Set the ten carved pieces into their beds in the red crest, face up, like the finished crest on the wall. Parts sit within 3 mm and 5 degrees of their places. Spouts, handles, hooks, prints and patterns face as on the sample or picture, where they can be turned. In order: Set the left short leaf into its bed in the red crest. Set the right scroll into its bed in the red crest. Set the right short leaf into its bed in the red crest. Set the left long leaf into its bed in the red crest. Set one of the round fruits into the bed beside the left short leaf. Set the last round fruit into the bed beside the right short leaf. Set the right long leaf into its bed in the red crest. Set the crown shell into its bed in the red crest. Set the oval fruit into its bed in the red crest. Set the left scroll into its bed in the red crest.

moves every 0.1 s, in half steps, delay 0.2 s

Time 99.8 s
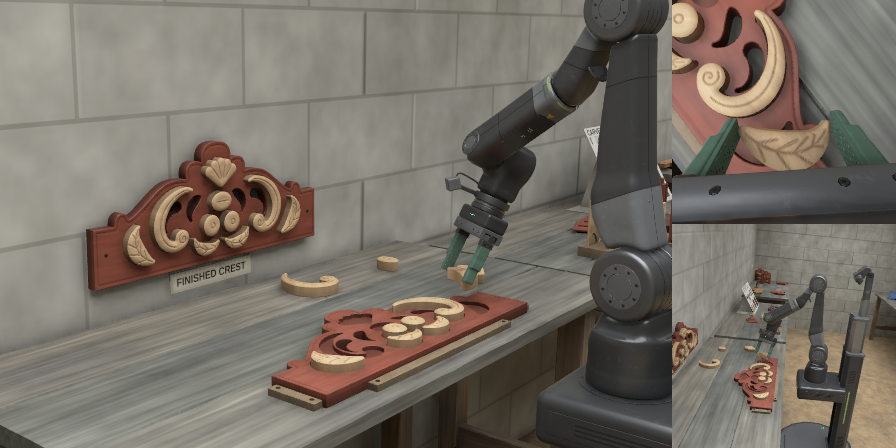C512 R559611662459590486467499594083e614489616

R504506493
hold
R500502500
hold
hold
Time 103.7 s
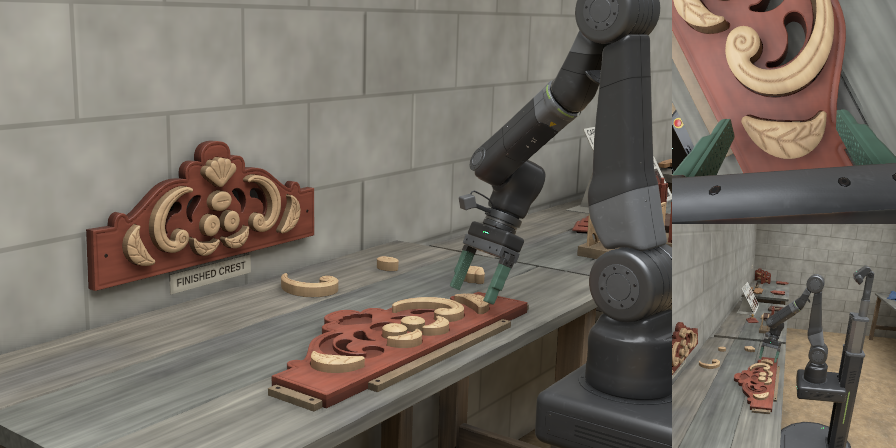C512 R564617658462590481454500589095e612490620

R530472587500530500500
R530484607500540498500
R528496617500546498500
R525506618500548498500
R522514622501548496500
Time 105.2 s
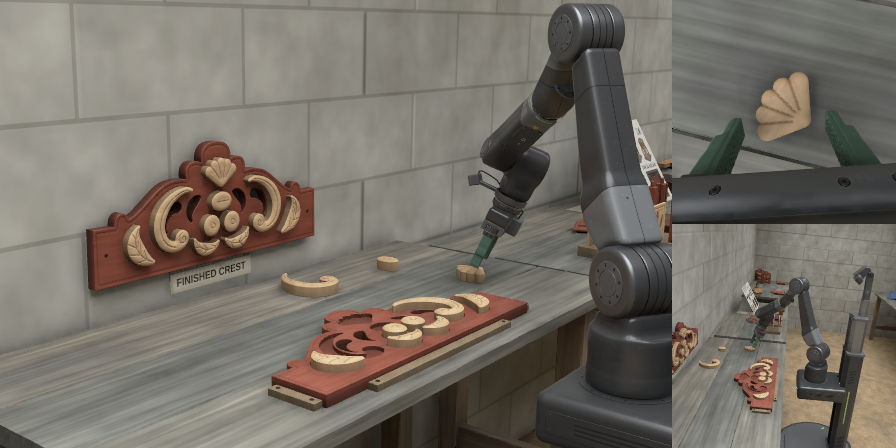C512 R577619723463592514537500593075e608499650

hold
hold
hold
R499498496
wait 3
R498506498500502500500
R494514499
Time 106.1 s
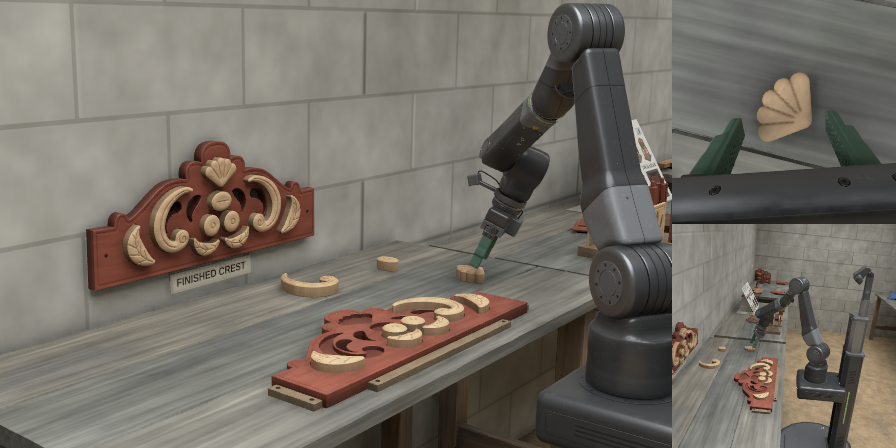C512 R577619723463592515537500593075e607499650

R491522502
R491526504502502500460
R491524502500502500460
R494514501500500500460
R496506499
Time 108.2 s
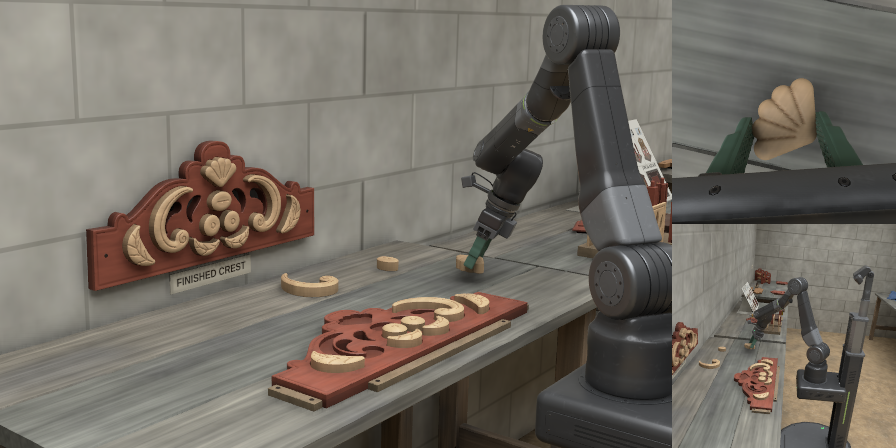C512 R574619724463592516540500592056e606499649

R430474466500522500500
R425486461500526500500
R426494457500528500500
R428498453500528502500
R431498450500526502500
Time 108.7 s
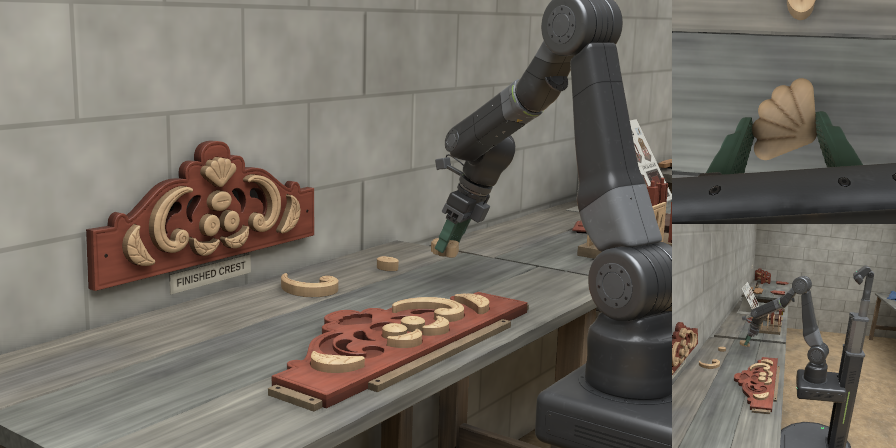C512 R557610716467592523556500583056e602495638

R436498447500526502500
R438498445500528502500
R441500442500528500500
R444500438500528500500
R449498435500528502500
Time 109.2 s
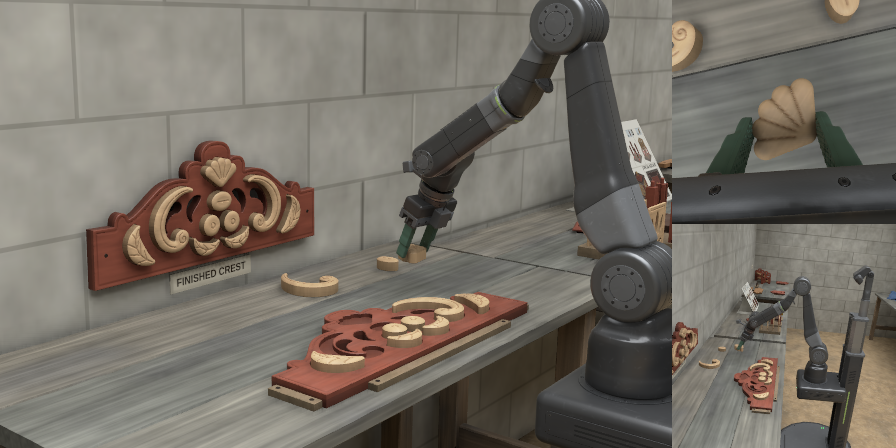C512 R538610703474592530575500566056e595495630

R453498434500528502500
R458500431500526502500
R459500427500526502500
R461498424500528502500
R466498423500528500500
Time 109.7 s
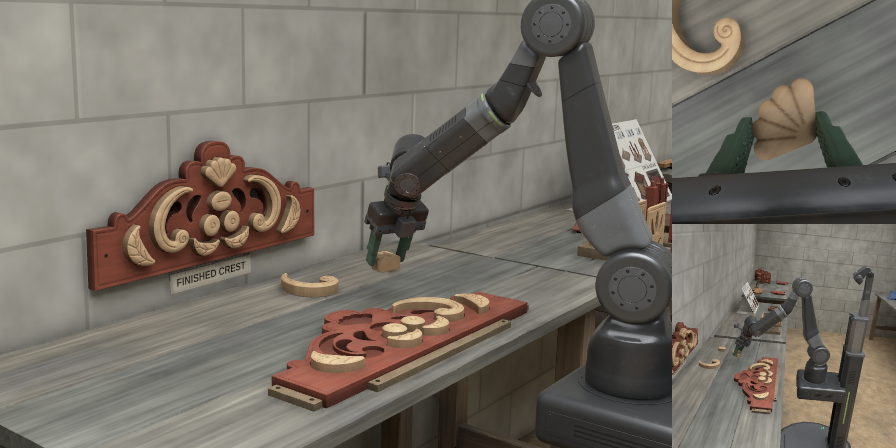C512 R524610685483592536590500544056e589495622

R469500419498526500500
R471502416498526502500
R476504413500528502500
R479506411500528500500
R484510415500524500500
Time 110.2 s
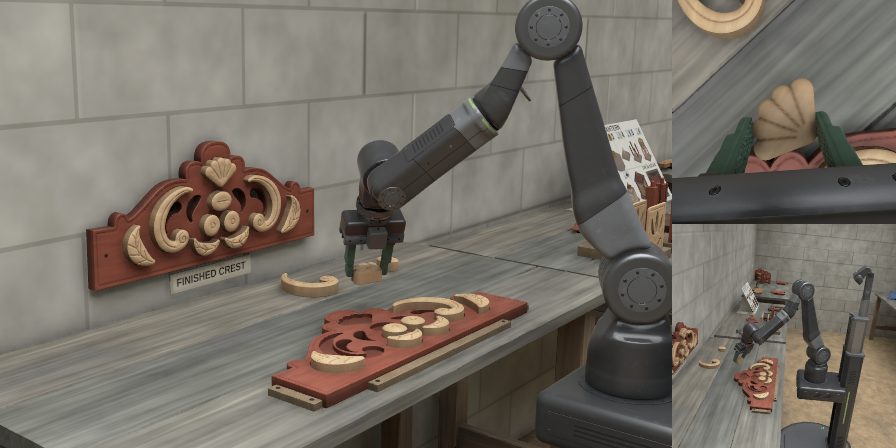C512 R514610662492592539598500519056e583496613

R489514422498522502500
R491514437498518502500
R495512456500512500500
R499508477500506500500
R502504492
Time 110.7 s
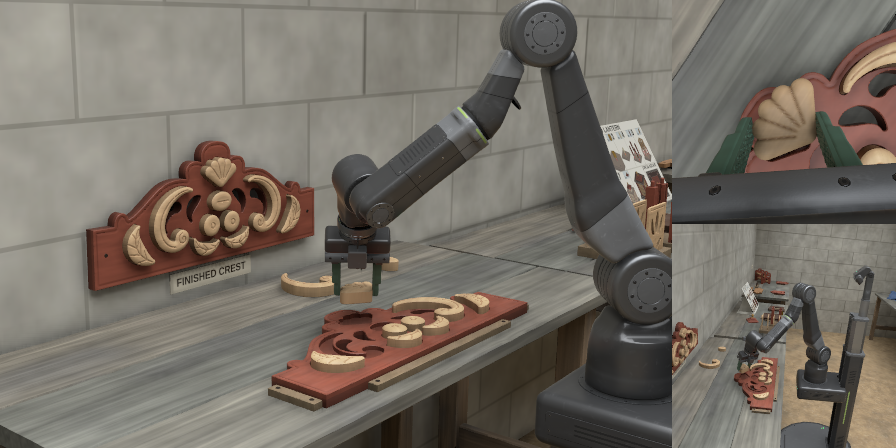C512 R510613640501592540600501497056e577499605

hold
R502500500
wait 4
R503498503
hold
R503498503
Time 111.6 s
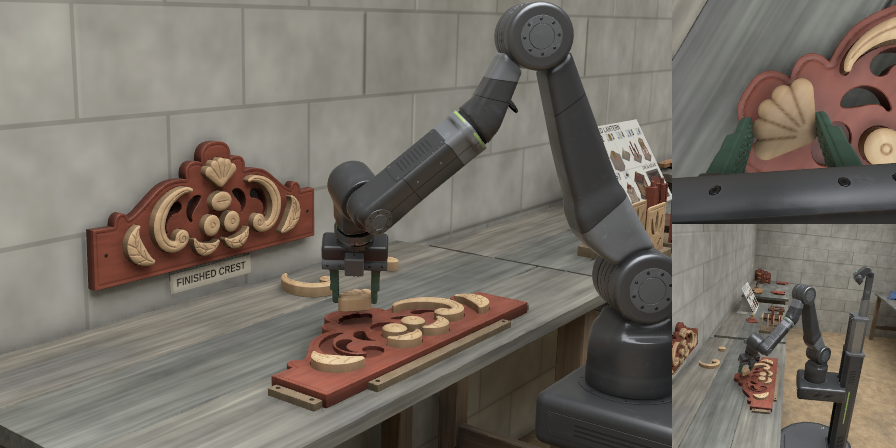C512 R509615637502592540600500494056e575499603

hold
hold
hold
R502506500
R502514500
R504520501
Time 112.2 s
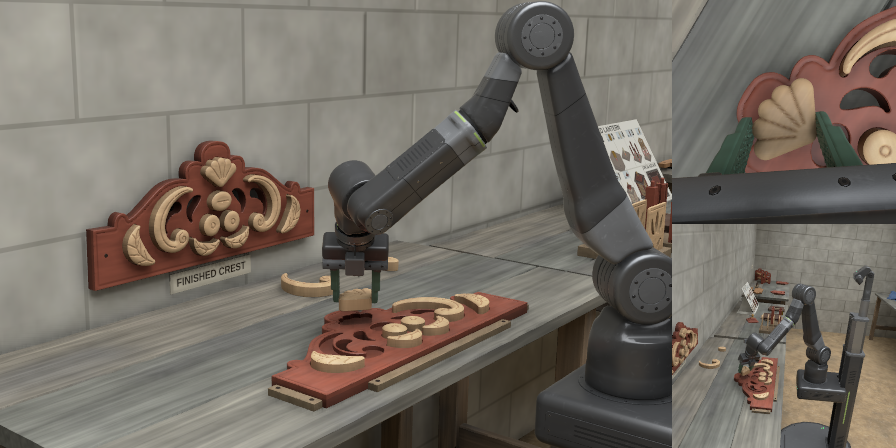C512 R510615638502592540600500494056e576499603

R504522501500502500500
R502520500
R502514500
R502510500
R502508500
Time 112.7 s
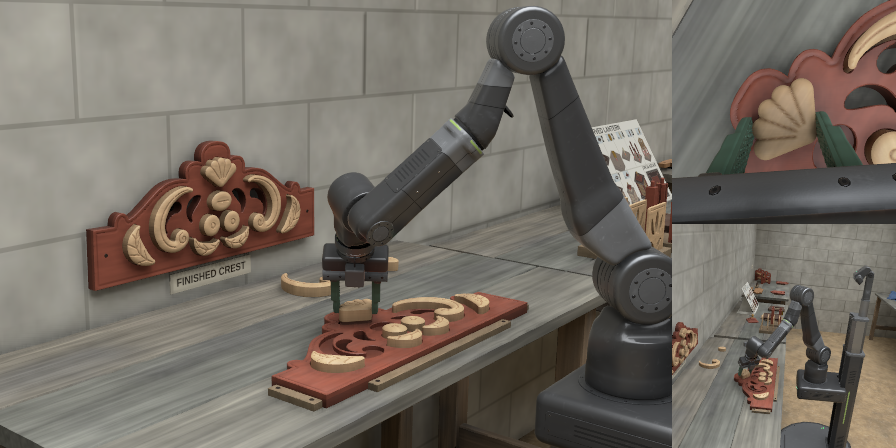C512 R510620638502592540600500494056e572501603

R502508500
R502504500
R502502500
hold
hold
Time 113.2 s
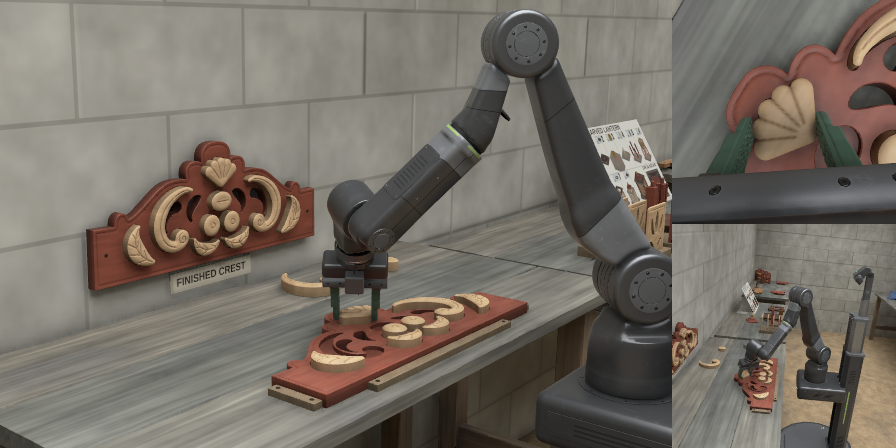C512 R510623638502592540600500494056e570502603

R502500500500500502512
hold
hold
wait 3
R502492498
R501482494
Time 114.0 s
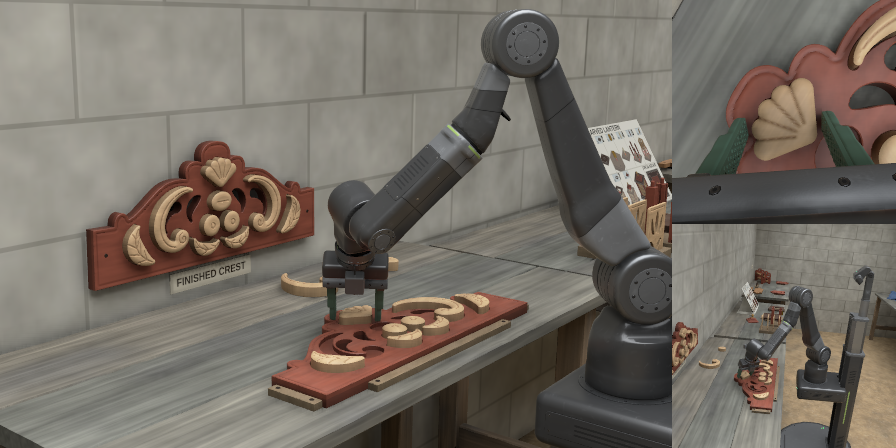C512 R510623638502592540600501494068e570502603

R500468490
R502458490500500500503
R507456508500504500500
R510458531500508500500
R513468562500512500500
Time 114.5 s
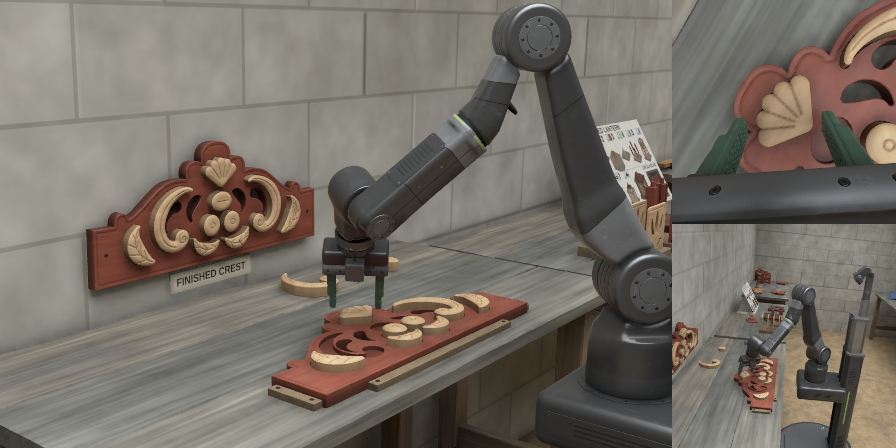C512 R510616636502592540600501493070e574500603

R516480587500514500500
R520492603502516498500
R521498609502518498500
R520500613502518500500
R520502613502516500500
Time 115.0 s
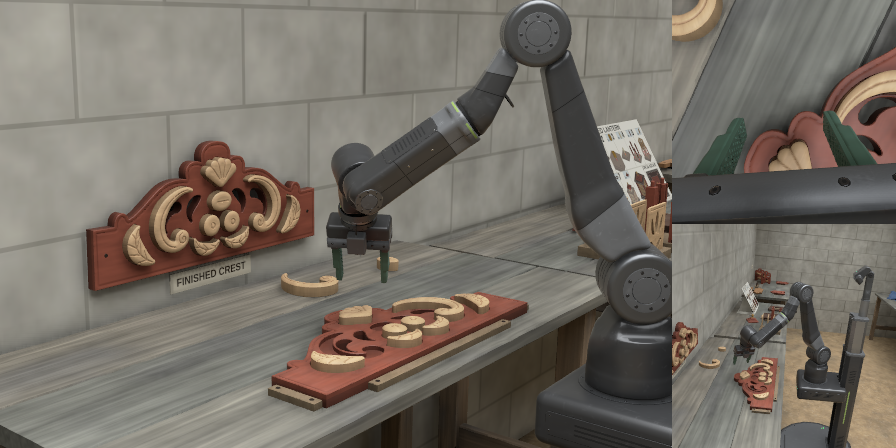C512 R514610657508591540598500480071e577499610

R520502613502516498500
R520500613502518498500
R520502613502518500500
R521502611502518500500
R521502611502516498500
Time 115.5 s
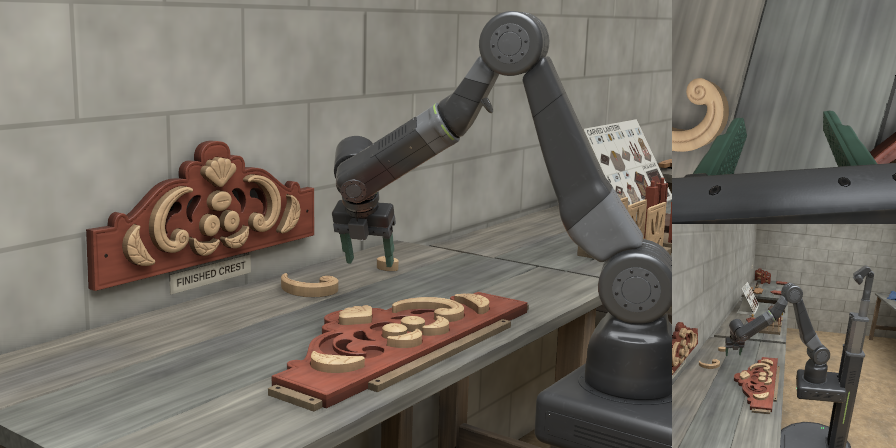C512 R518610689515591538593500464071e573503625

R520502613502516498500
R522508615502518500500
R524514614502516500500
R525520610502516498500
R523522601502514498500
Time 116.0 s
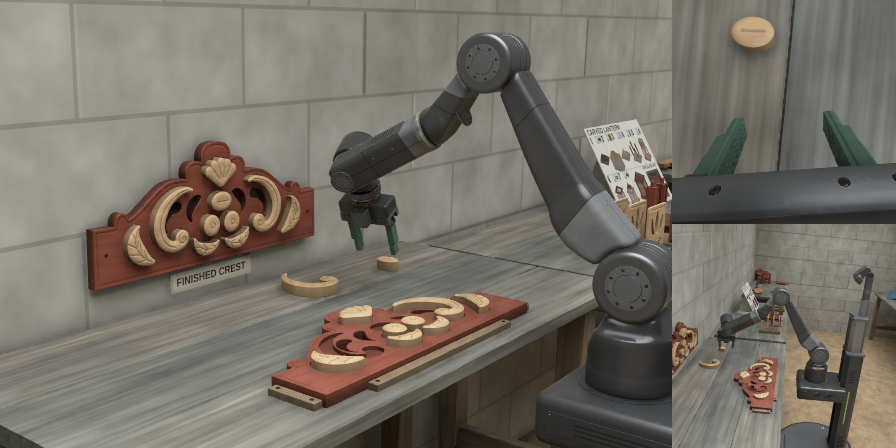C512 R524612721522591536586500449071e568511642

R521524580502510500500
R516520557502508500500
R510514531
R504508511
R502502500
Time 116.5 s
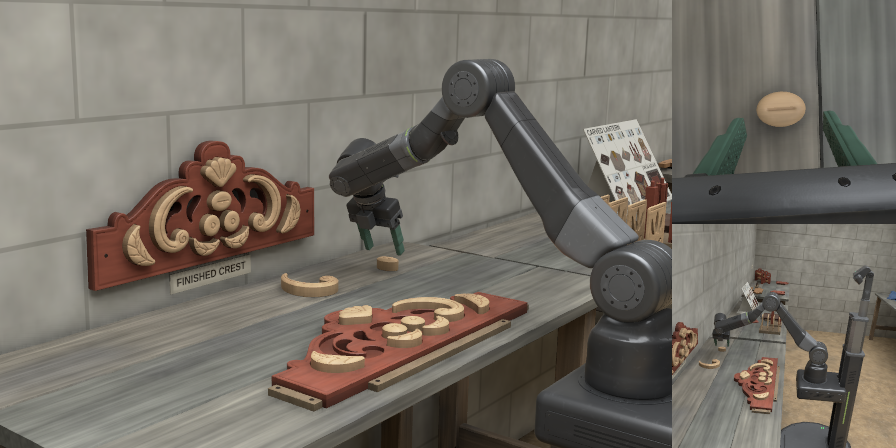C512 R529619743526590534580499440071e564523659

R502500498
hold
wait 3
R501498496
R499498496
hold
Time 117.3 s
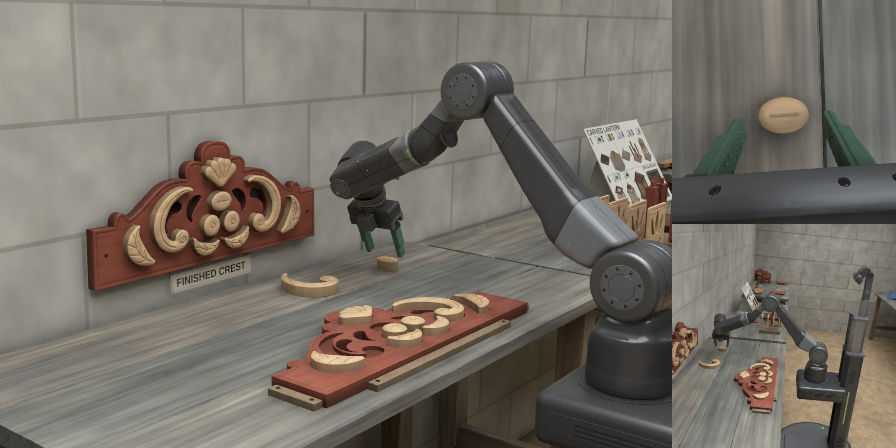C512 R529620744526590534580500440071e564524660

R500498498
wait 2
R503506503
R505514505
R508522508500502500500
R510524508502502500460
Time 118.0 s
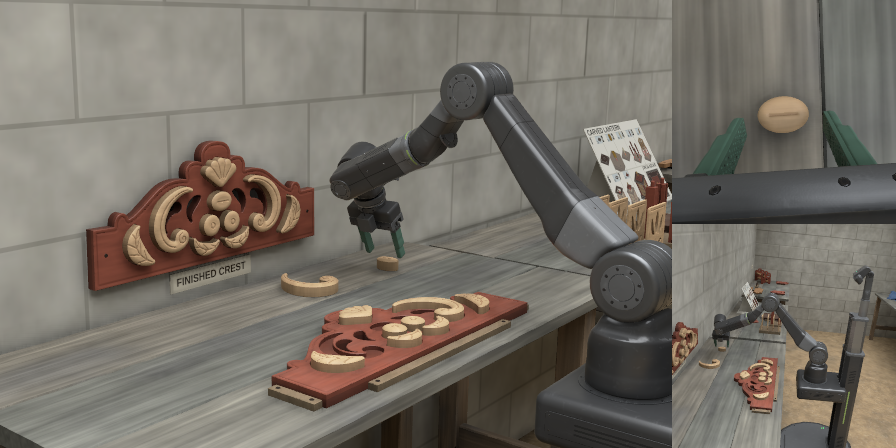C512 R529621744526590534580500440071e564524660

R508520508502502500460
R505514505500502500460
hold
R500500498500500500460
R500500498500498500490
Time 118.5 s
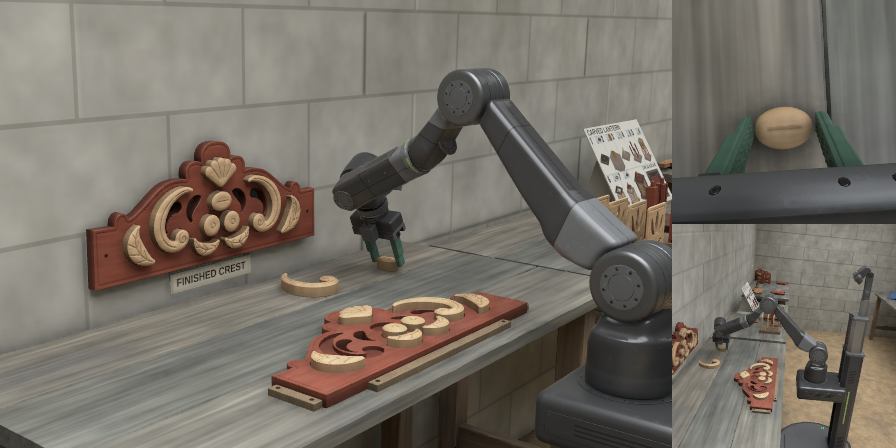C512 R531626747527590534579500439052e563527663

R500500498500500500490
R500500498500500500490
hold
hold
hold
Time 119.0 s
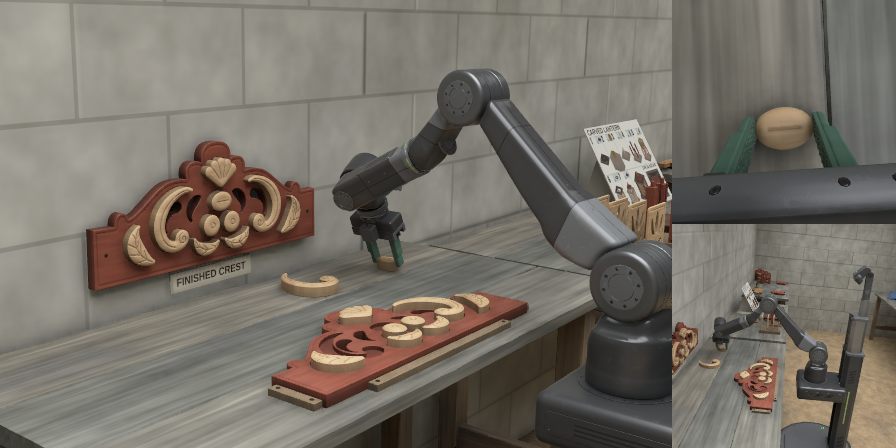C512 R531626746527590534579500439052e563527663

hold
R502490498
R500478498
R501462494
R499452485500496500500
R498446463500486500500
R495448438500478500500
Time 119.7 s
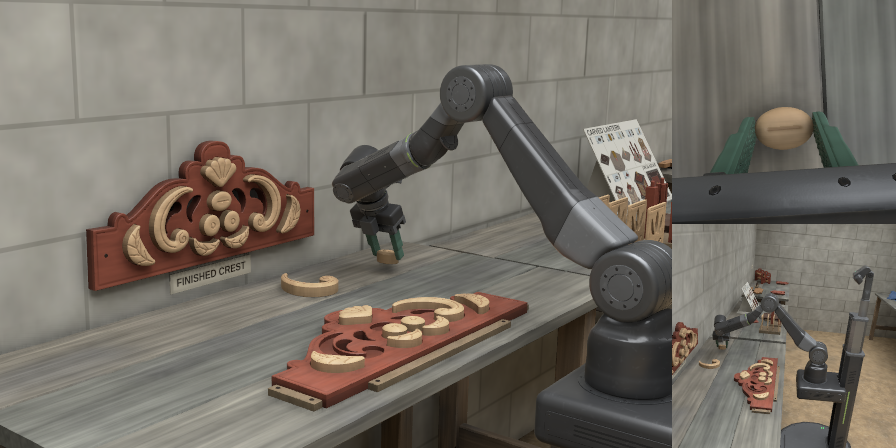C512 R531621746526590534580500440052e564525661

R495458413500468500500
R490472395500460500500
R490486385500458500500
R491494381500456500500
R490498379498456500500
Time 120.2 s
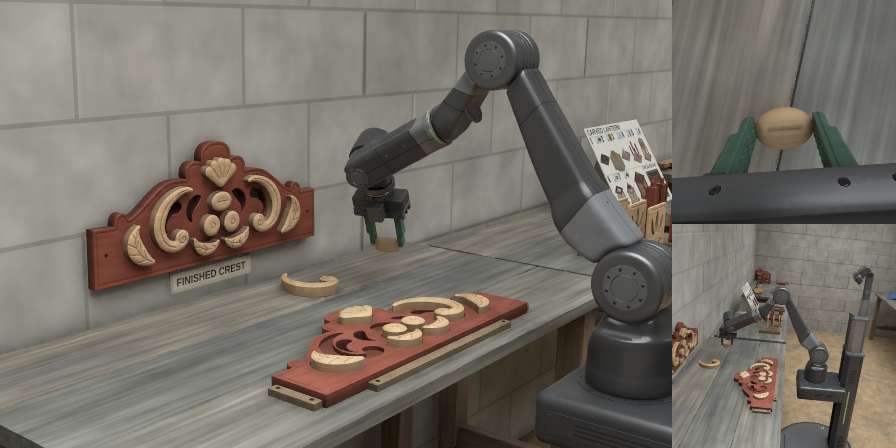C512 R529610724515590541594500465052e572510646

R490500379498456500500
R491500381498456500500
R491498381498456502500
R489498381498456502500
R489500381500456500500
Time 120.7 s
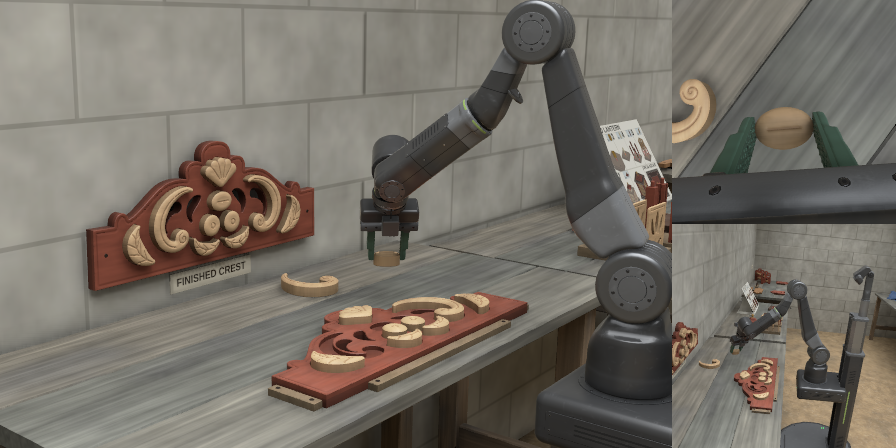C512 R526610691498590544600499507052e583498626

R489500381500454500500
R489500381498454500500
R489504381498456500500
R489508383498456500500
R489512391498458500500
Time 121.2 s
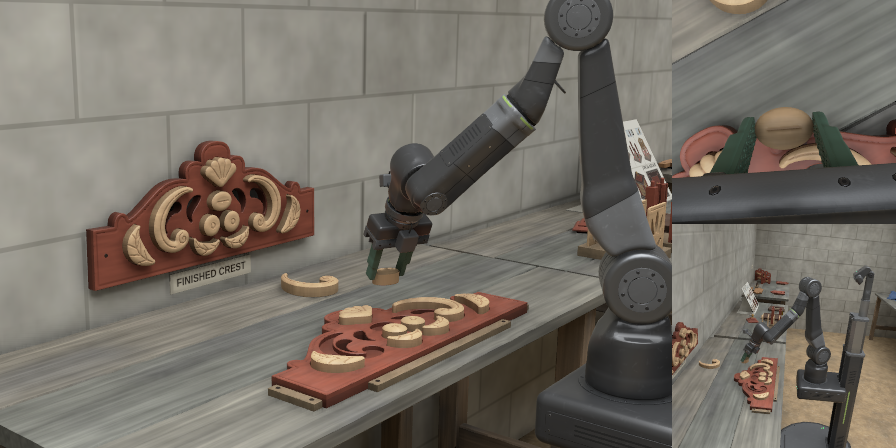C512 R524610658480590539588499548052e594492612

R491514402498464502500
R492514423498472502500
R494512445498478500500
R496510472
R498506491
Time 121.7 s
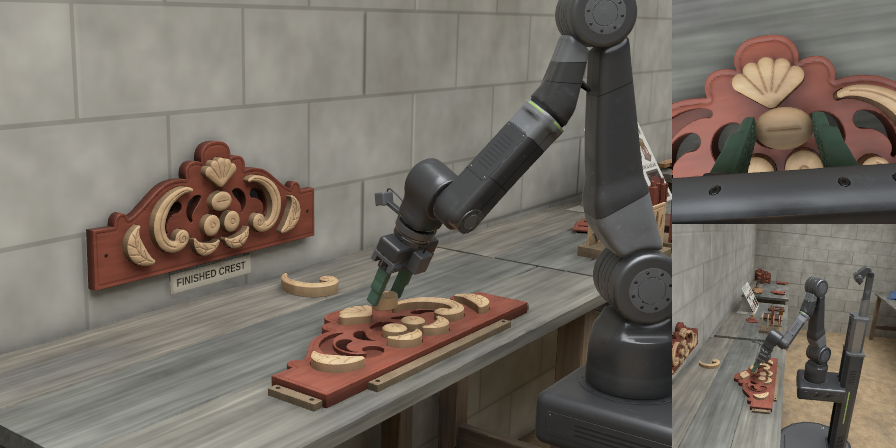C512 R522613631468590529567500575052e599491605

R498502500500500500500
R500500500
hold
hold
hold
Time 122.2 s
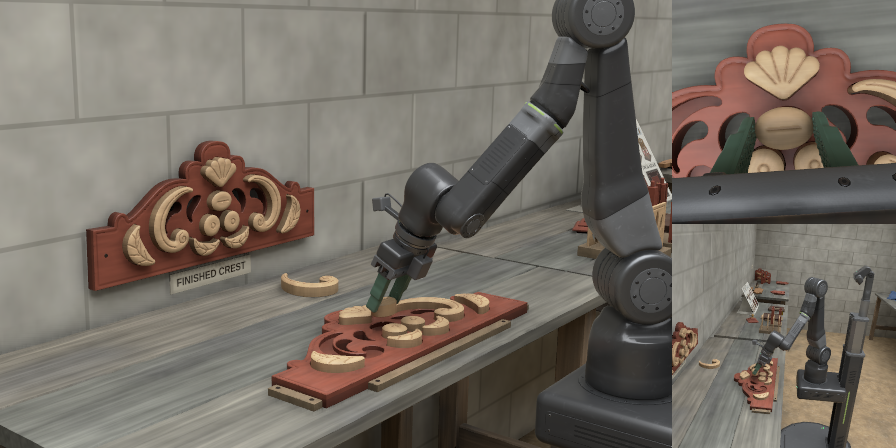C512 R521615629467590528564500577052e597491604

hold
R502500502
R501500504
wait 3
R502506500
R500514500
R500520502502498502500
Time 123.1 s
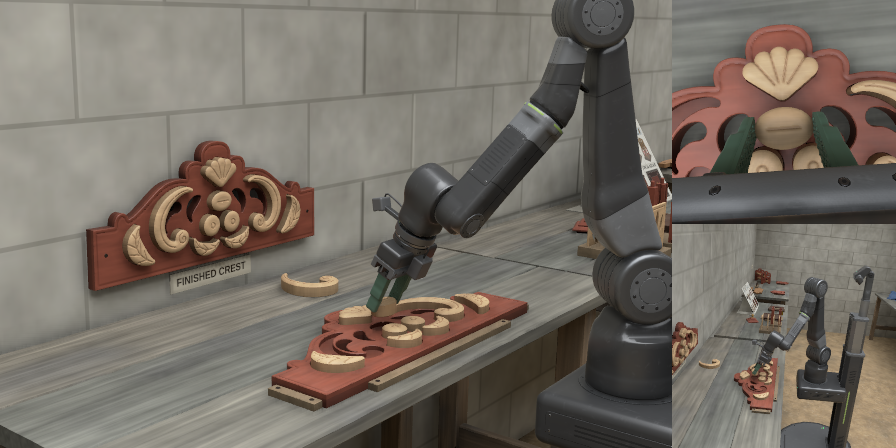C512 R521615629467590528564500576052e597491604

R500522502
R502520500
R500516500
R500512500
R502510500
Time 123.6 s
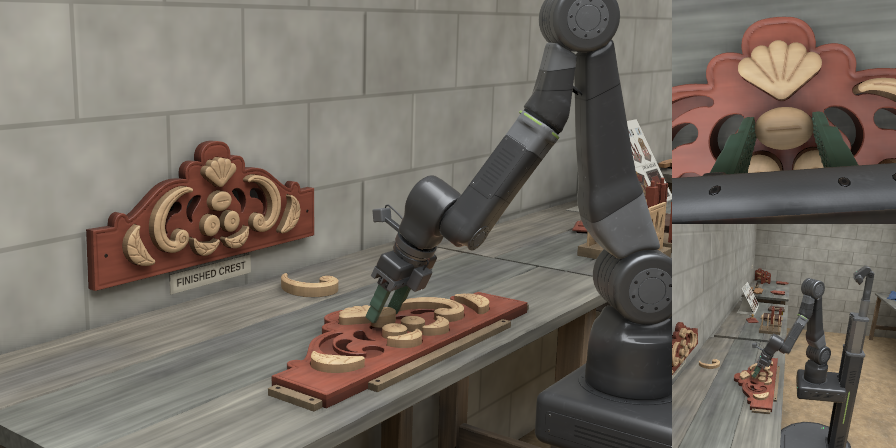C512 R521620630466590528564500577052e592493605

R502508500
R502506500
hold
hold
R502502500500502500512
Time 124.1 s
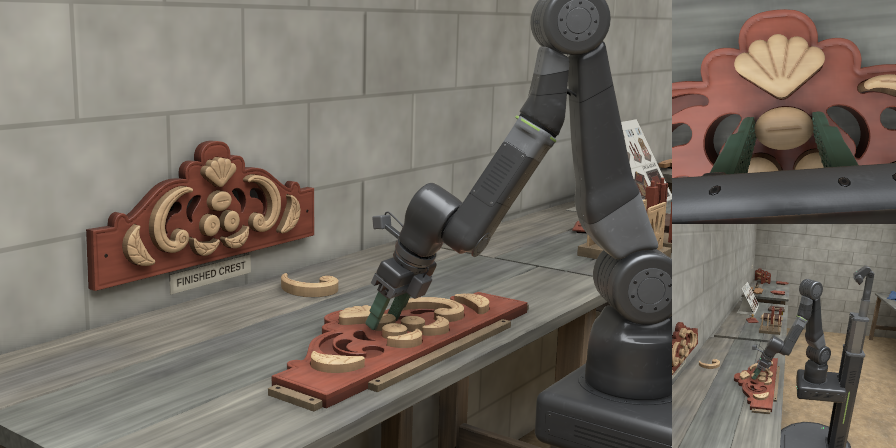C512 R521623629466590528564500577052e589494605

hold
R500502500498500500500
hold
hold
hold
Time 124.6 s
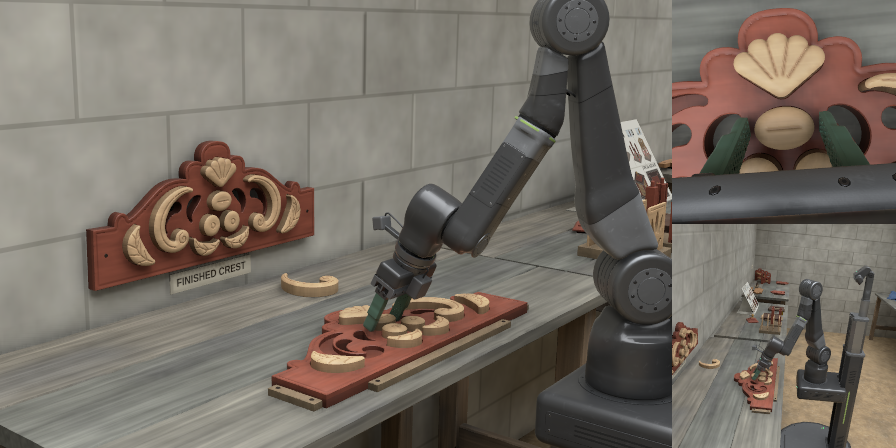C512 R521623629466590528564500577064e589494605

R504490499
R507482495
R512470492
R513462495502498500482
R506458511500496500500
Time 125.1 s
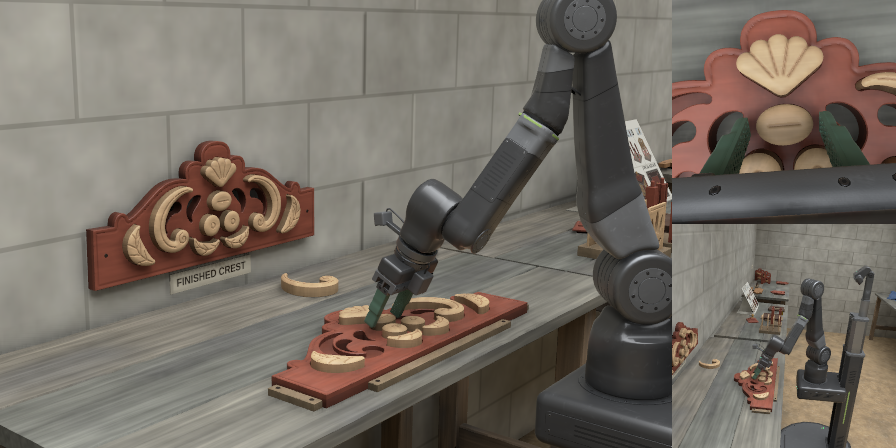C512 R522620629466590528564500577064e591493605

R493460533500492500500
R478470561500488500500
R465482582500484500500
R454492596500482498500
R449498603500480498500
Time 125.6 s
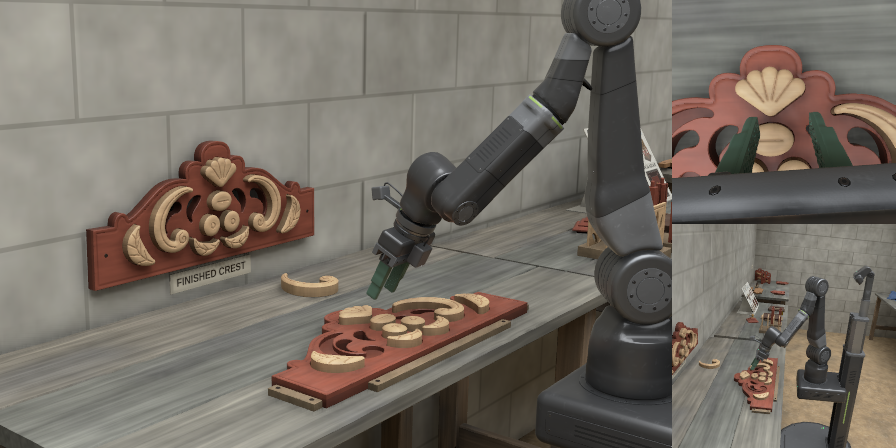C512 R520611638464590525558501581046e601490606

R448504607500480500500
R448506607502482500500
R446510607502482500500
R444516606502480500500
R445522601502482498500
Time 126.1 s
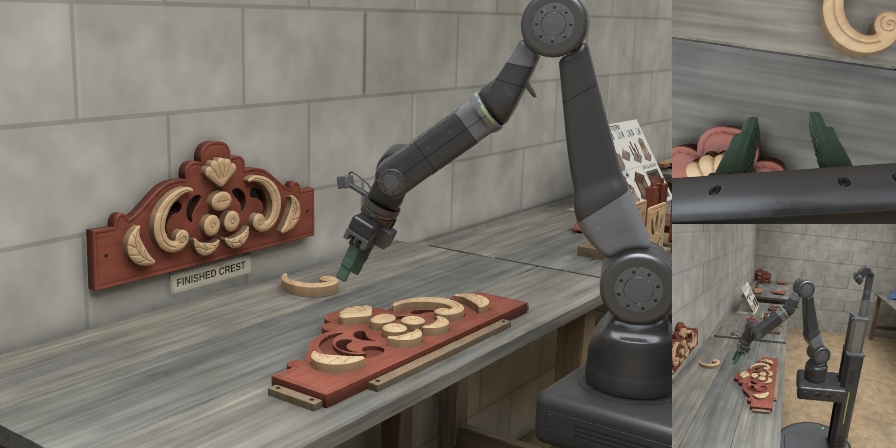C512 R505611666461590518543501590046e587495617

R450524589500484498500
R458522571500486500500
R468520550502490502500
R482514527
R494508509
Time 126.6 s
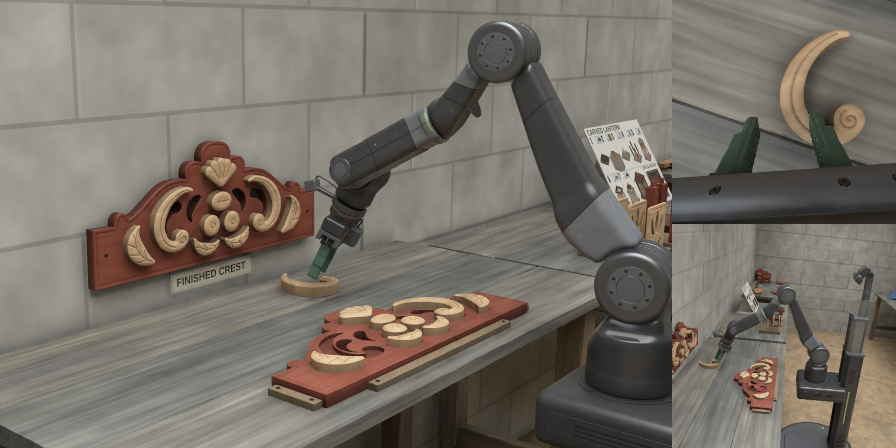C512 R490618690459590512528500596046e571506634

R500502500
hold
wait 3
R500498498
hold
R502498498
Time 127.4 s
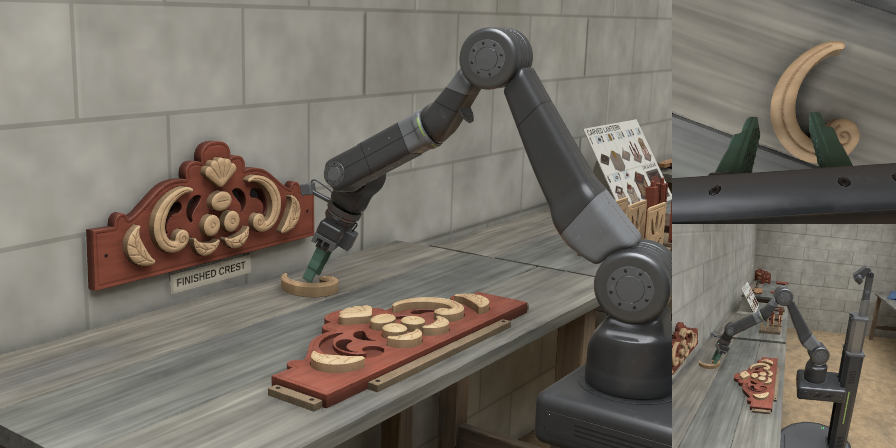C512 R489619692458590512527500596046e568509637

R502498498
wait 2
R498506500
R493514503500498500500
R489522504
R489524504500498500460
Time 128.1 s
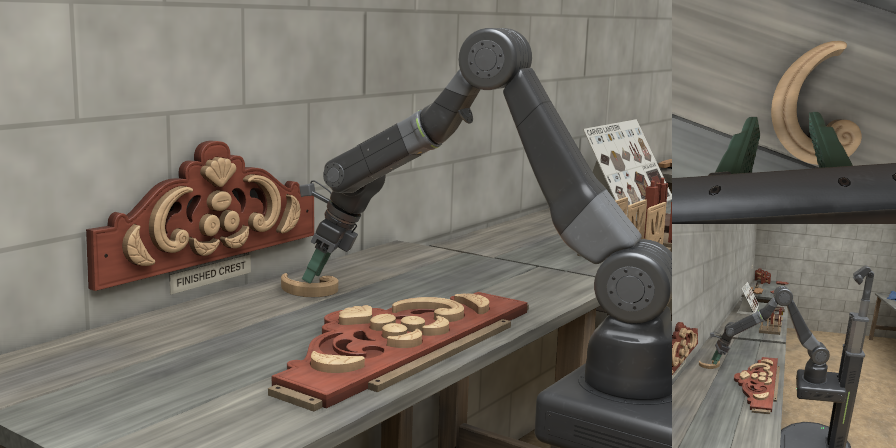C512 R488621692458590512527500596046e567509637

R491522502500500500460
R496514501500500500460
R498506500
hold
R502498500500500500466
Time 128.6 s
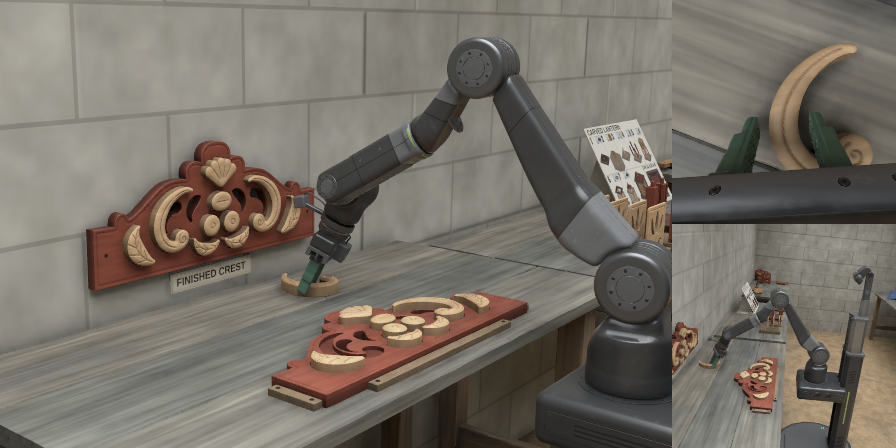C512 R485626693458590511526500597044e563513639

hold
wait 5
R500488498
R500476498
R503462495
R505452489500502500500
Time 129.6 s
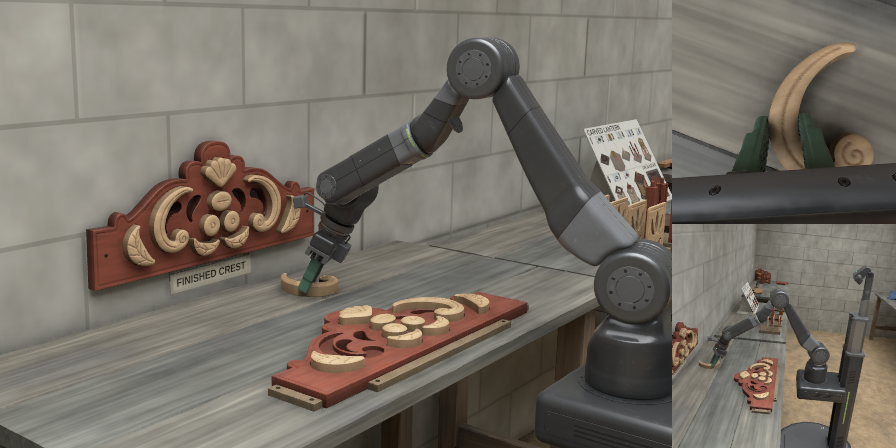C512 R485626693459590511526500597027e563513639

R507446467500506500500
R509450441500512500500
R512460419500516500500
R515472403500518500500
R517486393500520500500
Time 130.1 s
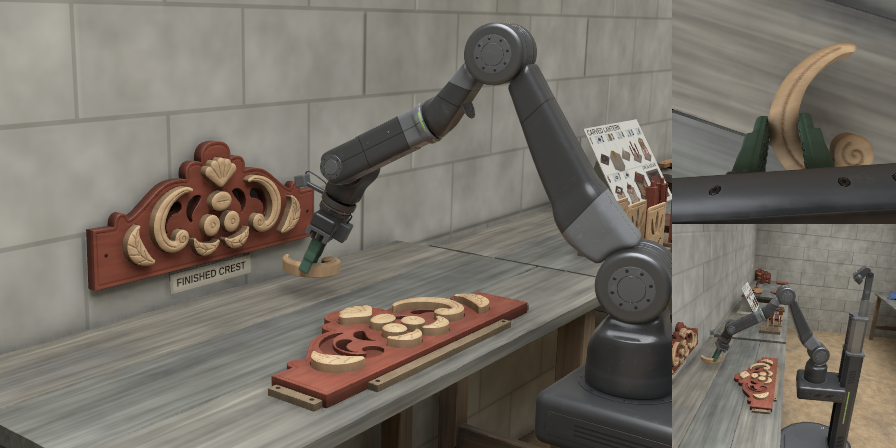C512 R486613686459590513531500595027e570506632

R516496389500522500500
R516500389500522500500
R518498389500522500500
R518498389500522502500
R518498389498520502500
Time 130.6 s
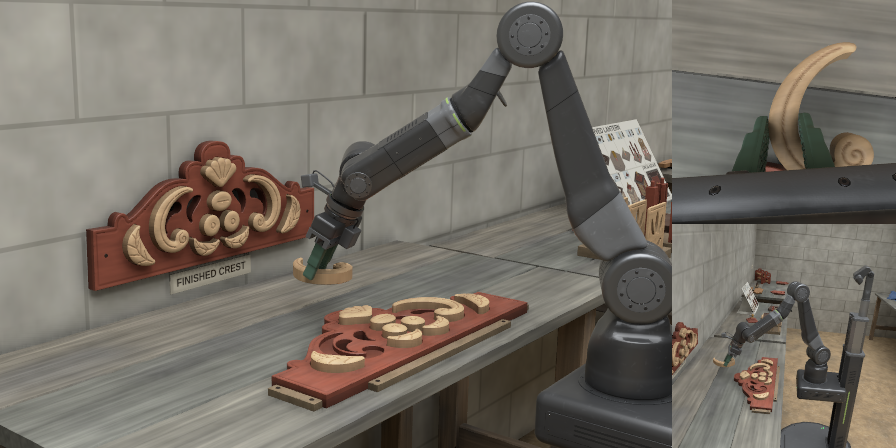C512 R491610657463590521549499587027e578499615

R518498389498520500500
R518500389498522500500
R516504389498522500500
R516508391498522500500
R516512399500520500500
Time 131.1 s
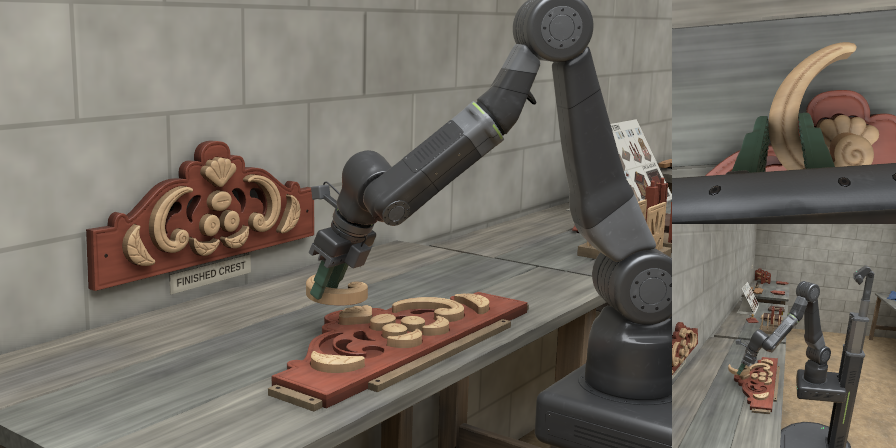C512 R495610626467590528565500576027e583496602

R516514409500518502500
R512514429498514502500
R509512451498510500500
R506510475498506500500
R502506492
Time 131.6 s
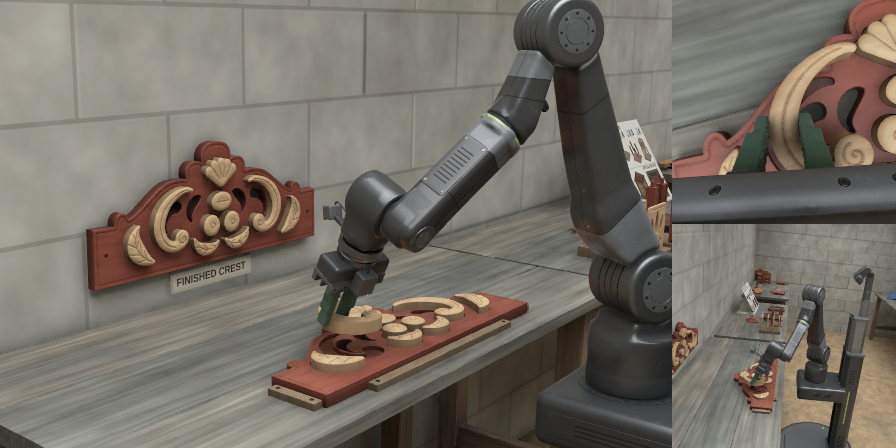C512 R499613600472590534577500563027e582498590

hold
hold
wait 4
R502500502
hold
hold
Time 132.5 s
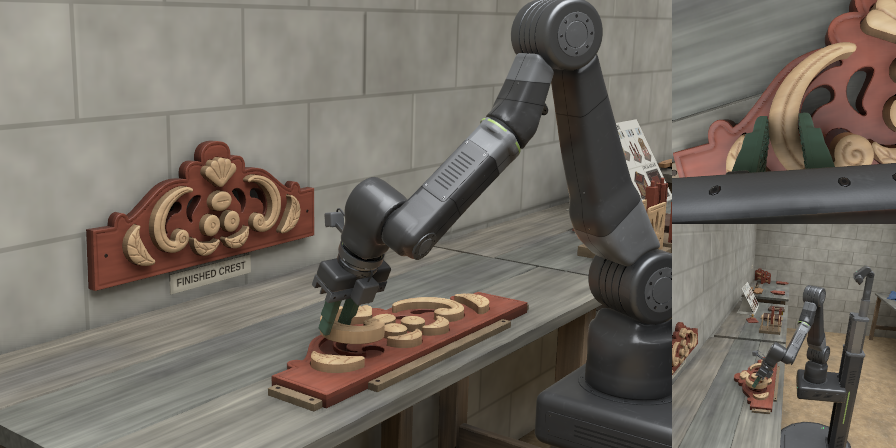C512 R500615596473590534579501561027e581499589

hold
R502504500
R502512500
R502520502
R502522502500502498500
R502520502
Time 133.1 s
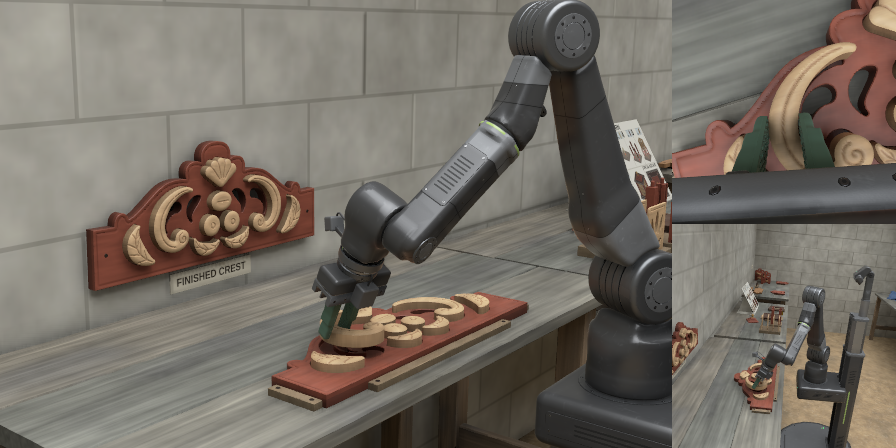C512 R500617596473590534579501561027e580499588

R500514500500500500500
R502510500
R502510500
R502508500
R502504500
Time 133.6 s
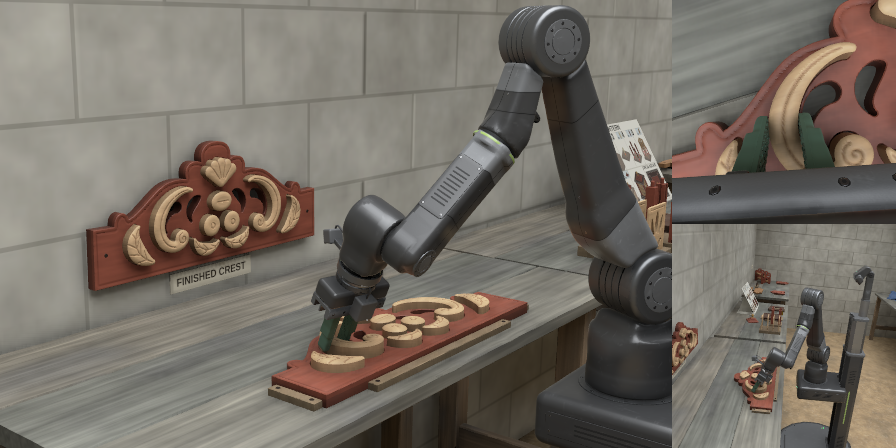C512 R500622597474590534579500561027e576501587

hold
hold
R502500502500500500512
hold
hold
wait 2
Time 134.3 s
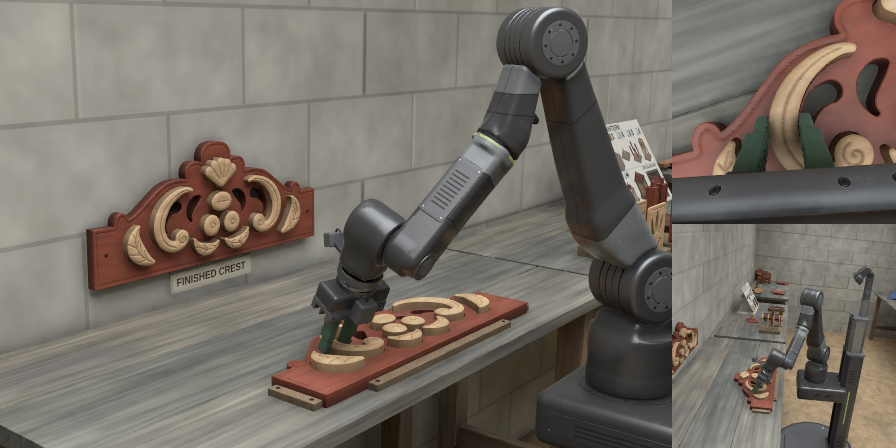C512 R500623597474590534579500561030e575502587

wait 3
R503490497
R506482493
R513470488
R520458486500498502540
R535446481497490503540
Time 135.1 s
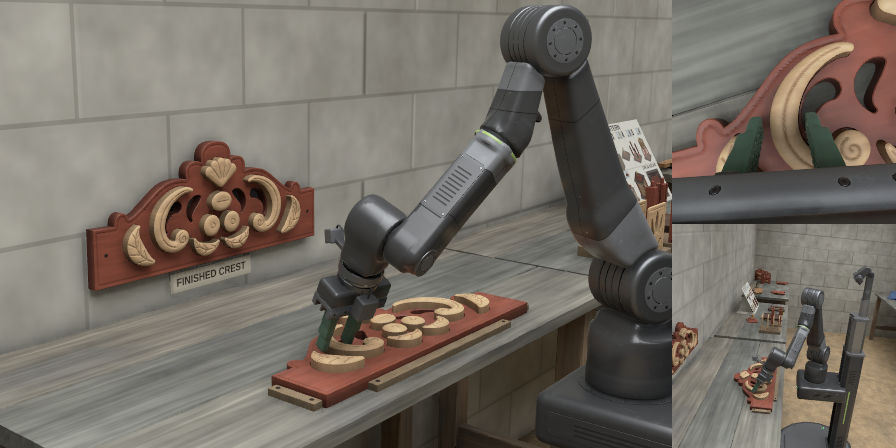C512 R500620596474590534579500561039e576501587

R552440477495480505540
R569442474490472506540
R579448474488466508535
R585456478487462505500
R584462482485460503500
